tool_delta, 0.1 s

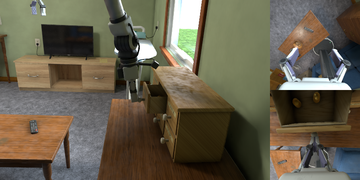R 11 337 797, 17 99 2, 9 0 -100, 0. L -530 81 1316, 0 100 0, 72 0 -69, 96. Camera 467, 1 36 93, 100 -4 0

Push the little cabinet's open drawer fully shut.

R535499506500500500500 L501501500
